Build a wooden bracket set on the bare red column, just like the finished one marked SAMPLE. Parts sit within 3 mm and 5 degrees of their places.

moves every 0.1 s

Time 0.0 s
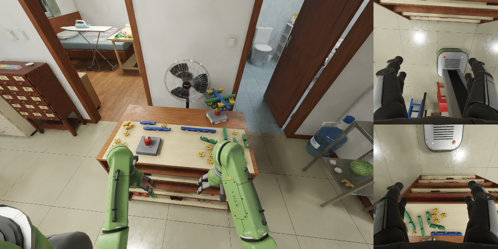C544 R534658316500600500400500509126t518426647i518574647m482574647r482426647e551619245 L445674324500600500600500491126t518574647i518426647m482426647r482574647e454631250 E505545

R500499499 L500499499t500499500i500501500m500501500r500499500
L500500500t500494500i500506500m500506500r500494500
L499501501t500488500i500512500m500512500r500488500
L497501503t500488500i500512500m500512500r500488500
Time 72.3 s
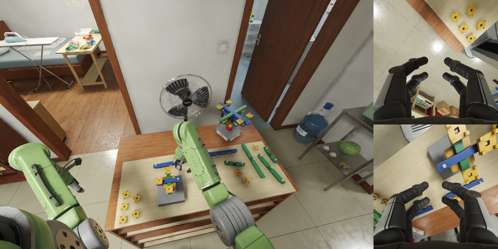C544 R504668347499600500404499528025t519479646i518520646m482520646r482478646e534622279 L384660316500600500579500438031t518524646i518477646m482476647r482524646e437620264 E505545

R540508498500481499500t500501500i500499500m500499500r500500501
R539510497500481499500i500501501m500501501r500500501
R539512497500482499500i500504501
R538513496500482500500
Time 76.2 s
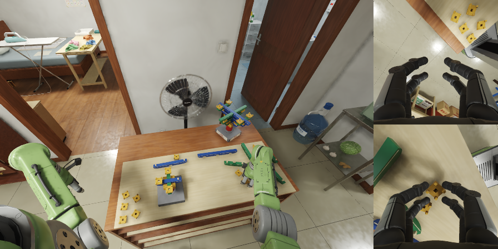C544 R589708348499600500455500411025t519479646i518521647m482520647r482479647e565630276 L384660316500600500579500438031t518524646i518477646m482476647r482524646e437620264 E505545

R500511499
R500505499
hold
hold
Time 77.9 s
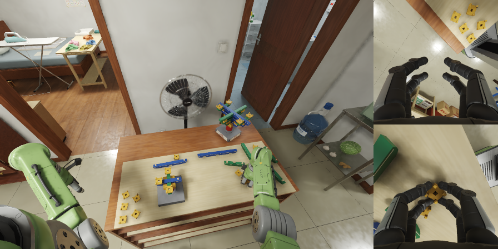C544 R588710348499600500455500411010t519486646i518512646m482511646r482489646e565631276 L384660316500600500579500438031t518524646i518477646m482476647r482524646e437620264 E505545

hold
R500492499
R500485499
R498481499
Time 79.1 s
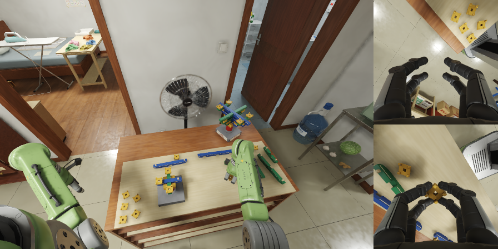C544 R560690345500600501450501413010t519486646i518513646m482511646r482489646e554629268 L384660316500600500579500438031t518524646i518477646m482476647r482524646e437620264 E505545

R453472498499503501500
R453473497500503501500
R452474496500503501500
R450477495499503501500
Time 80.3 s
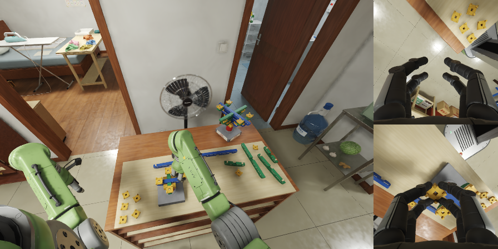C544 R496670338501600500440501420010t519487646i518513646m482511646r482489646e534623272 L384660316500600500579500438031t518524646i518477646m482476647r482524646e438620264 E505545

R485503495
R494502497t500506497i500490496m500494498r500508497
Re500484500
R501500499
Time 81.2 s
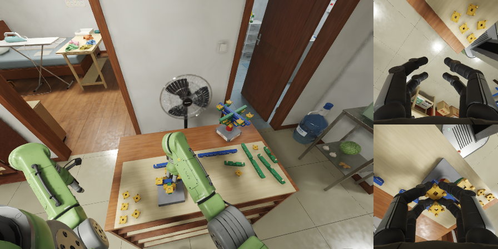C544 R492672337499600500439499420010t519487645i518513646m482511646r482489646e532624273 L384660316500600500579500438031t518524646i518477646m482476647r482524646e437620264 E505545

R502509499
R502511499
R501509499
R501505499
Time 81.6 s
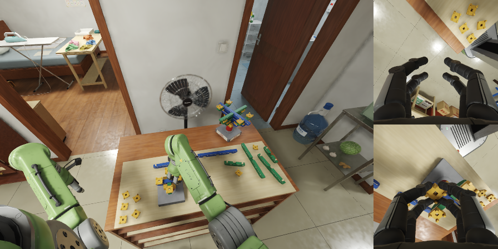C544 R492676337497600498439497421010t519487645i518513646m482511646r482489646e533626273 L384660316500600500579500438031t518524646i518477646m482476647r482524646e437620264 E505545

hold
R501500498500499500500
hold
R501499499500499500500
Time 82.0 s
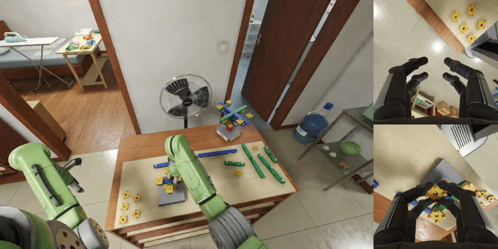C544 R492676337497600498440497420010t519487645i518513646m482511646r482489646e533626273 L384660316500600500579500438031t518524646i518477646m482476647r482524646e437620264 E505545

hold
hold
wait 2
R501499498
hold
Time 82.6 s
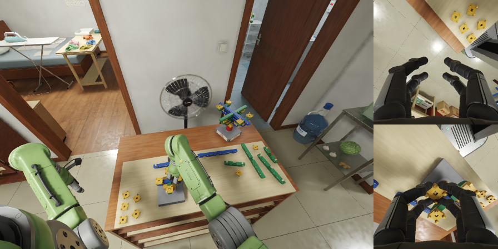C544 R492676337498600498440497420010t519487645i518513646m482511646r482489646e533626273 L384660316500600500579500438031t518524646i518477646m482476647r482524646e437620264 E505545

hold
hold
Rt500503499i500495498m500497499r500504499
Rt500501500i500499500m500499500r500501500
Rt500499500i500501500m500501500r500499500
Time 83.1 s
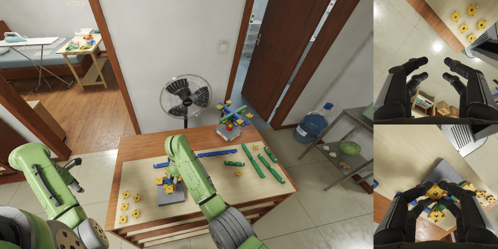C544 R492676337498600498440497420011t519486646i518513647m482512646r482488647e533626272 L384660316500600500579500438031t518524646i518477646m482476647r482524646e437620264 E505545

Rt500498500i500502500m500502500r500498500
Rt500497500i500502500m500503500r500498500
Rt500497500i500503500m500503500r500497500
Rt499495500i500506500m500507500r500493500
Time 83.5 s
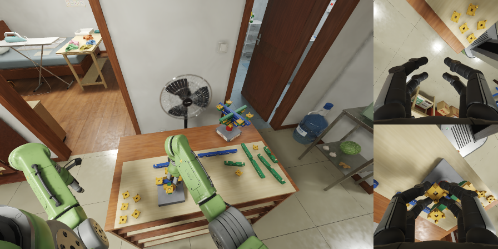C544 R492676337497600498440497420017t519483646i518516647m482515646r482485647e533626272 L384660316500600500579500438031t518524646i518477646m482476647r482524646e437620264 E505545

Rr500493499
Rr500495500
Rt500499501
R501495499t500497501i500503500m500504501r500496501
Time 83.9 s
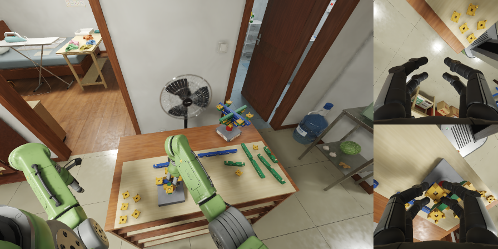C544 R492676337498600498440497420026t518479646i518521647m482520646r482479647e533626272 L384660316500600500579500438031t518524646i518477646m482476647r482524646e437620264 E505545

R501488499i500503500m500504500r500497500
R502482499
R504480499
R514481500500502500500t500499500
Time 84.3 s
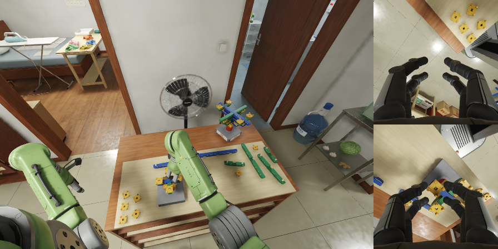C544 R494669337497600499440497420031t518477647i518524647m482524646r482476647e533623273 L384660316500600500579500438031t518524646i518477646m482476647r482524646e437620264 E505545

R529484501500505500500
R543489502500508500500t500502500i500498500m500499500r500502500
R552492502500510500500t500506498i500493498m500494498r500507498
R557494501500511499500t500502500i500497500m500498500r500502500
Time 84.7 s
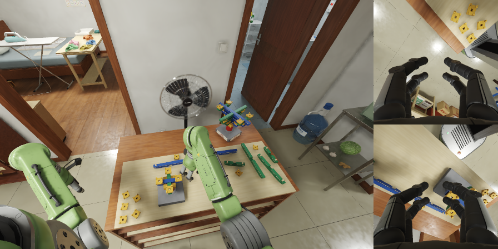C544 R509665338497600499432497427027t518478647i518522647m482523646r482478646e540622270 L384660316500600500579500438031t518524646i518477646m482476647r482524646e437620264 E505545

R558496499500511499500t500502499i500496499m500497499r500503499
R558497498500512499500t500499501i500501501m500500501r500499501
R557498497500512499500m500500501r500499501
R558499496500512499500
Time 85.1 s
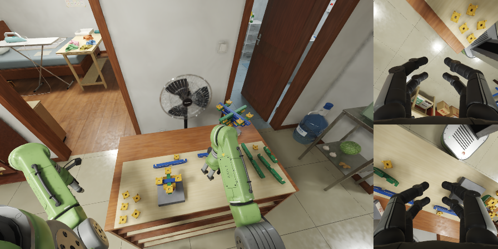C544 R537663337497600500419498441025t518479647i518520647m482521646r482479647e548622265 L384660316500600500579500438031t518524646i518477646m482476647r482524646e437620264 E505545

R558499494499512499500i500501500
R558500492499512499500
R558501490500511499500
R558501488500511499500
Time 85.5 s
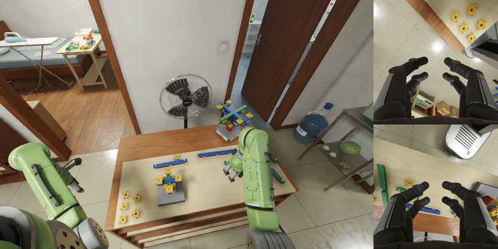C544 R558663335497600500411497454025t518479647i518521647m482521647r482479647e554622261 L384660316500600500579500438031t518524646i518477646m482476647r482524646e437620264 E505545

R557502486500512499500e511498492
R556503484500512498500e510498493
R555503481499512498500e510500494
R554503479499512499500e510501495
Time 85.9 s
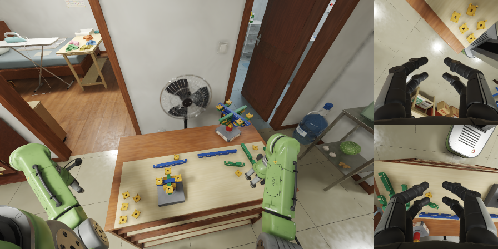C544 R585665327498600501404498473025t518479647i518521647m482521647r482479647e559623257 L384661316500600500579500438031t518524646i518477646m482476647r482524646e437620265 E505545

R554504477500512499500e510501495
R552505474500512499500e509502494
R550505471500512499500e509502494
R549506468500512499500e509502494
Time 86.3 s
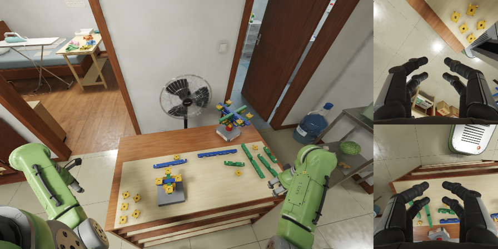C544 R606667315498600501400498490025t518479647i518521647m482521647r482479647e563623255 L384660316500600500579500438031t518524646i518477646m482476647r482524646e437620264 E505545

R546506465499511499500
R544507462499511499500
R542508460500512499500
R539508458500512499500
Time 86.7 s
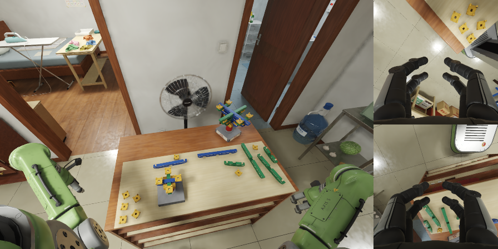C544 R625670299498600502400498508025t518479647i518521647m482521647r482479647e567624252 L384660316500600500579500438031t518524646i518477646m482476647r482524646e437620265 E505545

R536508456499512499500
R533509454499512499500
R531510452499512499500
R528511450499511499500
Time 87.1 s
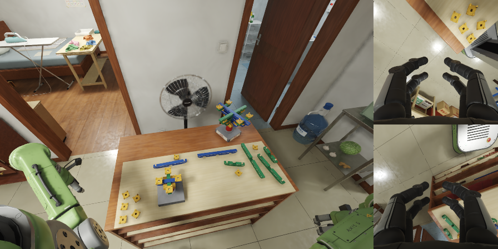C544 R638674279498600502403498525025t518479647i518521647m482521647r482479647e570625248 L384660316500600500579500438031t518524646i518477646m482476647r482524646e437620265 E505545

R526511449499511499500
R524511448499512499500
R522511447499512499500
R520512447499512499500
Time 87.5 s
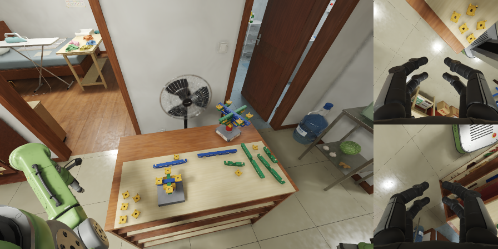C544 R648679257499600501409499541025t518479647i518521647m482521647r482479647e573627244 L384660316500600500579500438031t518524646i518477646m482476647r482524646e437620265 E505545

R518512447499512499500
R517512447499511499500
R516513446499511499500
R515513451500510499500e513500488
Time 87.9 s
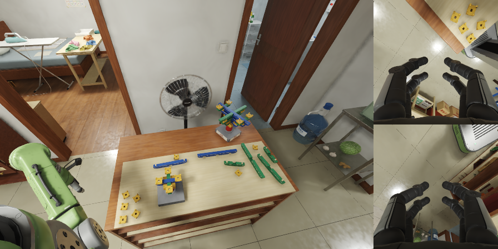C544 R655684234500600501417499556025t518479647i518521647m482521647r482479647e578629239 L384660316500600500579500438031t518524646i518477646m482476647r482524646e437620265 E505545

R512513458499509499500e512499489
R509511468499506499500
R506509479
R503505488
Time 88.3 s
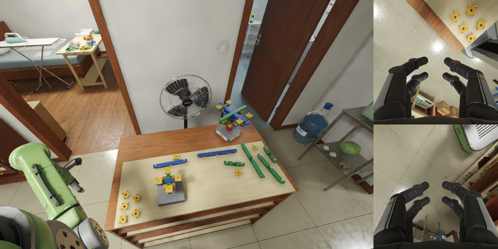C544 R659689223500600501421499562025t518479647i518521647m482521647r482479647e583629235 L384660316500600500579500438031t518524646i518477646m482476647r482524646e436620265 E505545

R501502495
hold
hold
hold
hold
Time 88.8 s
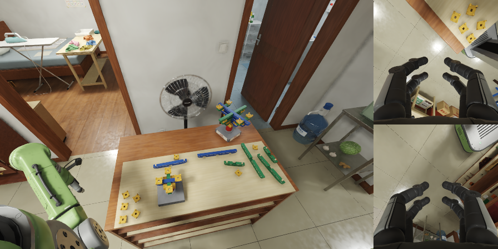C544 R659689222501600501421500562025t518479647i518521647m482521647r482479647e583629235 L384660316500600500579500438031t518524646i518477646m482476647r482524646e437620265 E505545

hold
R499500500
R498500500
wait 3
B500499502
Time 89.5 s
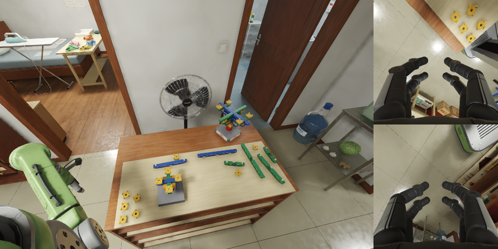C544 R659689222501600501421500562025t518479647i518521647m482521647r482479647e583629235 L384660316500600500579500438031t518524646i518477646m482476647r482524646e437620265 E505545

B499497509
B498494518
B498491527
B497488536
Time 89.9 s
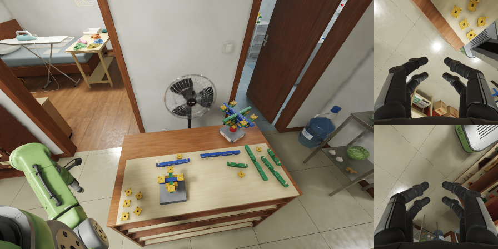C544 R659689222501600501421500562025t518479647i518521647m482521647r482479647e583629235 L384660316500600500579500438031t518524646i518477646m482476647r482524646e437620265 E505545

B496485545
B496482553
B496479560
B495477566
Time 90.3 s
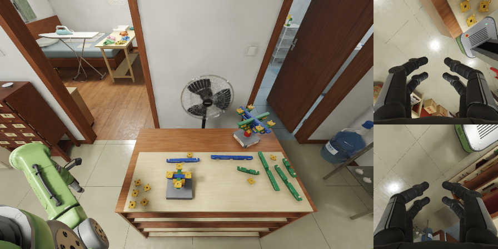C544 R659689222501600501421500562025t518479647i518521647m482521647r482479647e583629235 L384660316500600500579500438031t518524646i518477646m482476647r482524646e437620265 E505545

B495476571
B495474576
B495473579
B494473581
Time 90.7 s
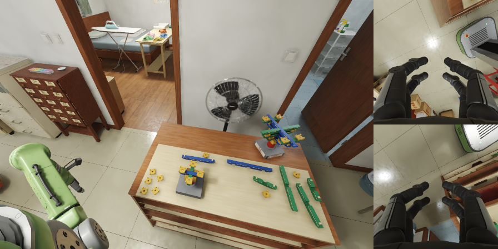C544 R659689222501600501421500562025t518479647i518521647m482521647r482479647e583629235 L384660316500600500579500438031t518524646i518477646m482476647r482524646e437620265 E505545

B494472582
B494472582
B495473580
B495474578
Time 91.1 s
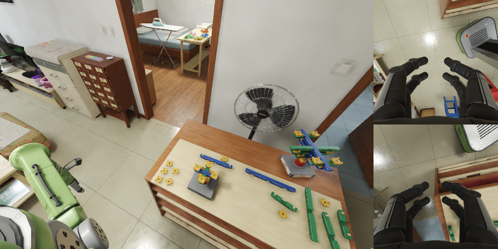C544 R659689222501600501421500562025t518479647i518521647m482521647r482479647e583629235 L384660316500600500579500438031t518524646i518477646m482476647r482524646e437620265 E505545

B495475573
B495476569
B495478563
B496481557
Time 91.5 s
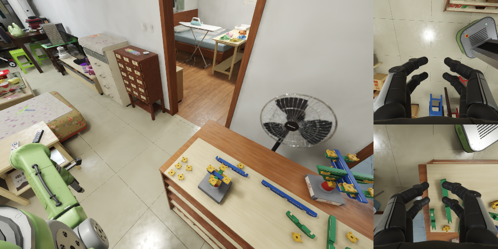C544 R659689222500600501421500562025t518479647i518521647m482521647r482479647e582629235 L384660316500600500579500438031t518524646i518477646m482476647r482524646e436620265 E505545

B496484549
B497486541
B497489533
B498492524
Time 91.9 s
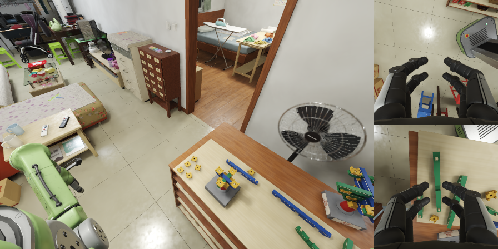C544 R659689222500600501421500562025t518479647i518521647m482521647r482479647e582629235 L384660316500600500579500438031t518524646i518477646m482476647r482524646e436620265 E505545

B499496514
hold
hold
hold
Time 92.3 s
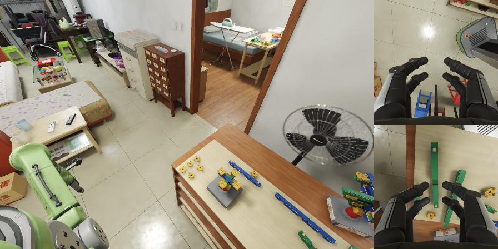C544 R658689222500600501421500562025t518479647i518521647m482521647r482479647e582629235 L384660316500600500579500438031t518524646i518477646m482476647r482524646e436620265 E505545

hold
hold
hold
E496500
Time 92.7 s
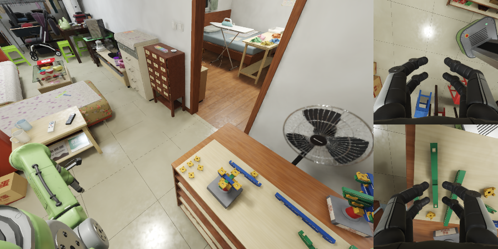C544 R659689222501600501421500562025t518479647i518521647m482521647r482479647e583629235 L384660316500600500579500438031t518524646i518477646m482476647r482524646e437620265 E505545

E476500
E445500
E415500
E401500
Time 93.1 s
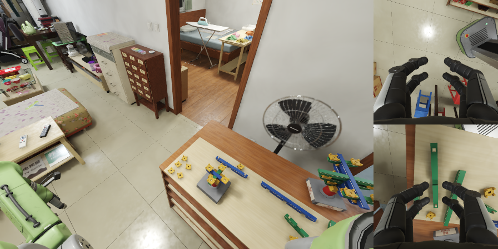C544 R658689251500600501411500546025t518479647i518521647m482521647r482479647e581629249 L371660293500600500589500454031t518524646i518477646m482476647r482524646e432620252 E494545

E409500
E437500
hold
hold
